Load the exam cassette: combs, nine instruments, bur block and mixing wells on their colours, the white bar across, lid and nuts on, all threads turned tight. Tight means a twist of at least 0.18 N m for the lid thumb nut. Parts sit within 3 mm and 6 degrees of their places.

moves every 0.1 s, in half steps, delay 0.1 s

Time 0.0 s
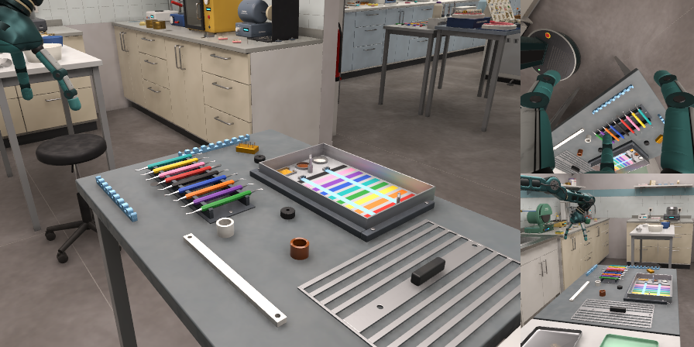C524 R396551436500600500552500585148t500416653i573542653m427542653e407473388

hold
R502504501500506500500t500506500i495497500m505497500
R504510502499516497500t500512500i490494500m510494500
R509518504496534494500t500511500i490494500m510494500
R513526506495550491500t500509500i491495500m509495500
R517532505493558491500t500506500i491495500m509495500e515572487
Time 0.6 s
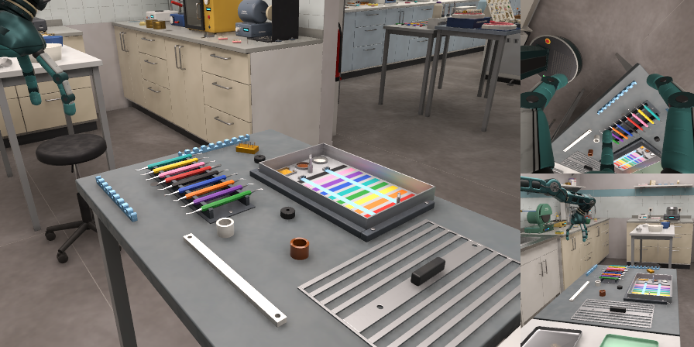C524 R398554437504600497570499571126t500428653i562536653m438536653e409477388

R518532504493558491500t500505500i491495500m509495500e515582480
R520534498493558491500t500505500i491495500m509495500e517578477
R522530494496560489500t500507500i491495500m509495500
R525530487496562489500t500508500i491495500m509495500
R528528475496562489500t500508500i490494500m510494500
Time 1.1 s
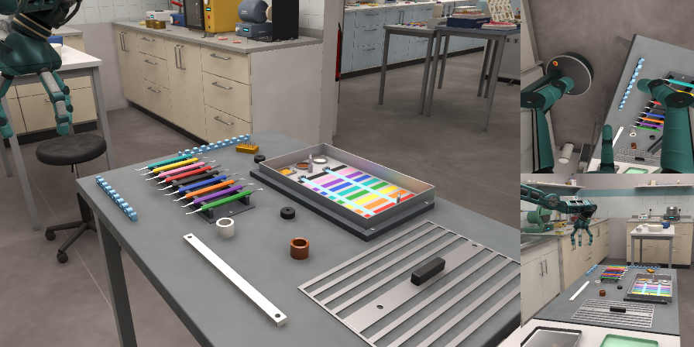C524 R403562436509599488597495526099t500438653i548528653m452528653e413499381

R531522468500562491500t500508500i490494500m510494500
R534522456502564490500t500508500i490494500m510494500
R538516447505564489500t500508500i490494500m510494500
R541514441507564490500t500508500i489494500m511494500
R542510438508564491500t500511500i489494500m511494500
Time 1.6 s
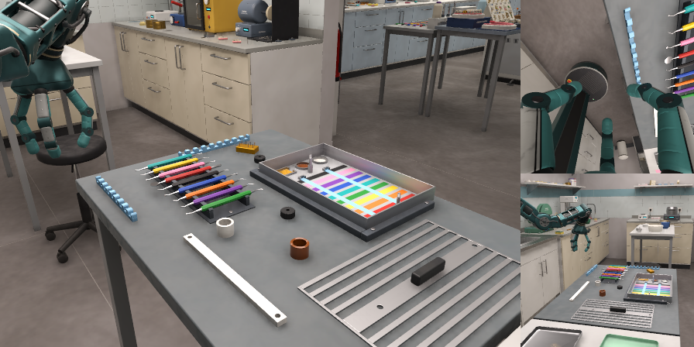C524 R413568424509598485594486469068t500451653i534519653m466519653e416524363

R541510435508564492500t500512500i489493500m511493500
R543508431509564493500t500513500i489493500m511493500
R543508431511564496500t500513499i494497499m506497499
R546506429511564496500t500513499i494497499m506497499
R546504429512562497500t500513500
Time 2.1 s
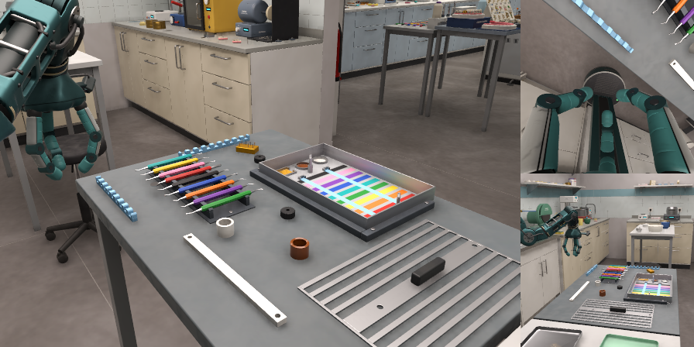C524 R424570406506599489561488422035t500470652i521512652m479512652e418540341

R545504426512562497500t500505498i490494496m510494496
R545506426514562497500t500501500i499500500m501500500
R546506424514562497500t500501500i500500501m500500501
R547504422515562500500t500513496i489494494m511494494
R546502424515562500500t500500501i502501501m498501501
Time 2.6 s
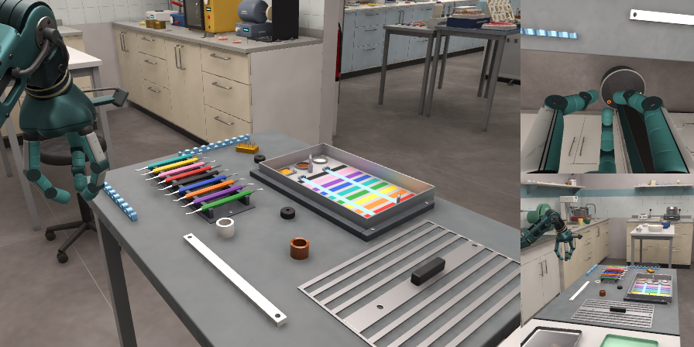C524 R435571386504600500509500400020t500479651i515509651m485509651e414548317

R544502430515558500500t500500501
R537502440513548499500
R527502457511532500500t500499501
R515502476506518501500
hold
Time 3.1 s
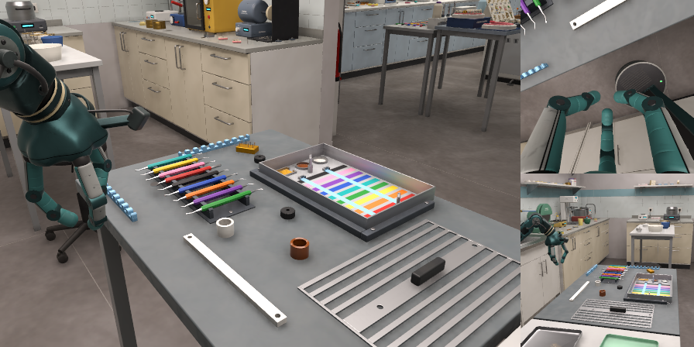C524 R444571373504599510472511405025t500479653i518510652m482510652e408549301

R500500500498502499500
R501500503
hold
B502500502
B510500510
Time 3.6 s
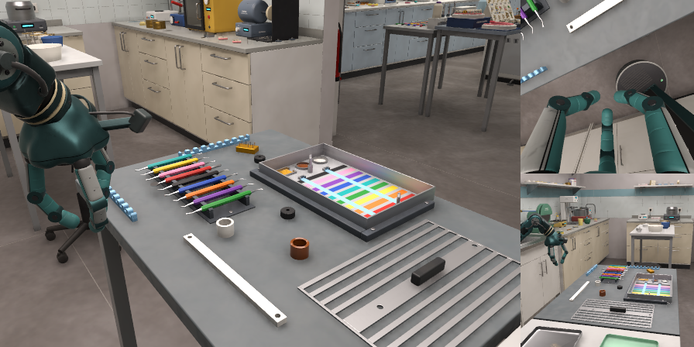C524 R444571373505599509471510405026t500478653i518510652m482510652e408549301

B523500524
R500502504 B537501539
B548502552
B557503561
R500502509 B563504566
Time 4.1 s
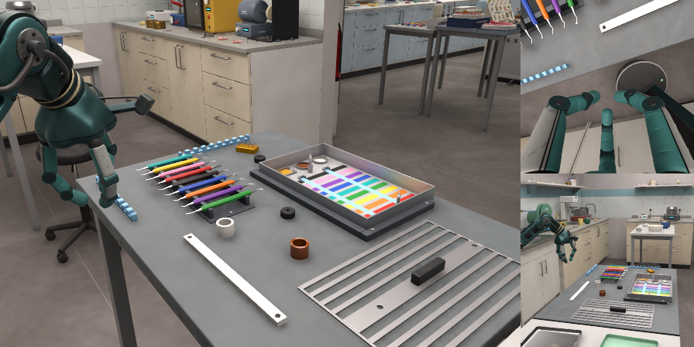C524 R440571396503599510485510402026t500478653i518510652m482510652e415549320

R497500503 B566504569
B564504567
B561504564
B554503557
B545502546
